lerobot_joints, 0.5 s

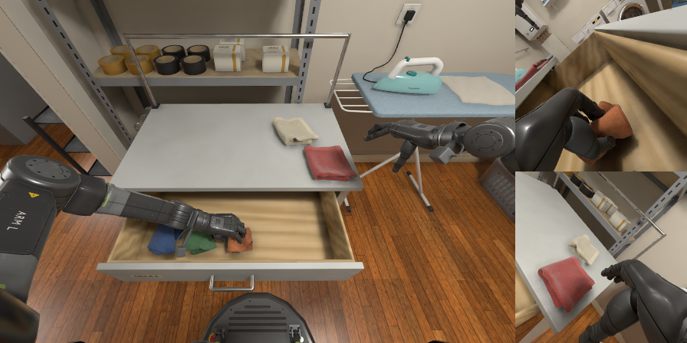R joints 46 79 -45 106 87 -41 -7, 495 -357 974, 21 12 -97, 86 46 24, 96, tips 16 -12 123, 21 104 125, 4 106 125, -13 107 121, -28 104 103. L joints 77 33 -136 87 24 22 33, 353 78 685, 0 -28 -96, 1 96 -28, 26, tips 17 -23 125, 22 -63 129, 4 -65 127, -14 -63 123, -31 -66 113. Torso joints 300. Base. Head 0 49. Camera 87 -2 1386, 63 0 -77, 0 -100 0
{"right_j1.pos": 46.0, "right_j2.pos": 78.7, "right_j3.pos": -45.3, "right_j4.pos": 105.7, "right_j5.pos": 87.4, "right_j6.pos": -40.6, "right_j7.pos": -6.9, "right_grip.pos": 100, "right_thumb_x.pos": 15.6, "right_thumb_y.pos": -11.7, "right_thumb_z.pos": 123.1, "right_index_x.pos": 20.9, "right_index_y.pos": 104.0, "right_index_z.pos": 124.8, "right_middle_x.pos": 4.3, "right_middle_y.pos": 106.3, "right_middle_z.pos": 125.2, "right_ring_x.pos": -12.6, "right_ring_y.pos": 107.0, "right_ring_z.pos": 121.5, "right_little_x.pos": -27.8, "right_little_y.pos": 103.8, "right_little_z.pos": 102.5, "left_j1.pos": 76.5, "left_j2.pos": 33.0, "left_j3.pos": -136.3, "left_j4.pos": 87.3, "left_j5.pos": 23.6, "left_j6.pos": 22.4, "left_j7.pos": 32.8, "left_grip.pos": 27, "left_thumb_x.pos": 17.4, "left_thumb_y.pos": -23.4, "left_thumb_z.pos": 125.1, "left_index_x.pos": 22.1, "left_index_y.pos": -63.5, "left_index_z.pos": 128.6, "left_middle_x.pos": 3.7, "left_middle_y.pos": -64.8, "left_middle_z.pos": 126.7, "left_ring_x.pos": -13.9, "left_ring_y.pos": -62.7, "left_ring_z.pos": 123.2, "left_little_x.pos": -30.9, "left_little_y.pos": -66.3, "left_little_z.pos": 112.5, "t1.pos": 299.9, "forward.pos": 0.0, "left.pos": 0.0, "turn_left.pos": 0.0, "pan.pos": -0.1, "tilt.pos": 48.6}

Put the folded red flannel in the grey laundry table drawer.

{"right_j1.pos": 46.0, "right_j2.pos": 78.7, "right_j3.pos": -45.3, "right_j4.pos": 105.7, "right_j5.pos": 87.4, "right_j6.pos": -40.6, "right_j7.pos": -7.0, "right_grip.pos": 100, "right_thumb_x.pos": 15.5, "right_thumb_y.pos": -11.9, "right_thumb_z.pos": 123.6, "right_index_x.pos": 20.9, "right_index_y.pos": 105.7, "right_index_z.pos": 124.6, "right_middle_x.pos": 4.3, "right_middle_y.pos": 106.4, "right_middle_z.pos": 125.2, "right_ring_x.pos": -12.5, "right_ring_y.pos": 107.0, "right_ring_z.pos": 121.5, "right_little_x.pos": -27.9, "right_little_y.pos": 104.4, "right_little_z.pos": 102.2, "left_j1.pos": 78.2, "left_j2.pos": 32.0, "left_j3.pos": -138.0, "left_j4.pos": 88.3, "left_j5.pos": 23.6, "left_j6.pos": 19.7, "left_j7.pos": 34.2, "left_grip.pos": 66, "left_thumb_x.pos": 15.3, "left_thumb_y.pos": -8.2, "left_thumb_z.pos": 124.4, "left_index_x.pos": 21.0, "left_index_y.pos": -86.9, "left_index_z.pos": 124.7, "left_middle_x.pos": 4.2, "left_middle_y.pos": -85.3, "left_middle_z.pos": 125.4, "left_ring_x.pos": -12.1, "left_ring_y.pos": -86.1, "left_ring_z.pos": 121.5, "left_little_x.pos": -27.1, "left_little_y.pos": -88.0, "left_little_z.pos": 108.8, "t1.pos": 299.9, "forward.pos": 0.1, "left.pos": 0.0, "turn_left.pos": 0.0, "pan.pos": -0.1, "tilt.pos": 48.6}
